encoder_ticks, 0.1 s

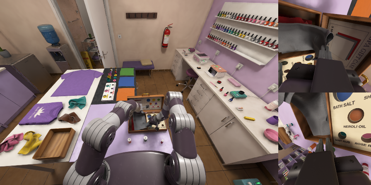R joints 8 70 14 92 -102 -36 95, 430 -112 889, 2 58 -82, 1 -82 -58, 11. L joints -28 50 49 47 -60 16 174, 574 -29 948, 49 0 -87, 87 0 49, 3. Torso joints 878. Base. Camera 25 -7 1756, 70 -4 -71, -6 -100 0
2138,2841,2203,3098,893,1639,3127,11,1726,2614,2603,2579,1367,2225,4027,3,878,0,0,2048

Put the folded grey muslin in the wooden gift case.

2169,2811,2182,3144,859,1624,3132,11,1726,2594,2649,2536,1420,2235,3972,5,875,0,0,2048
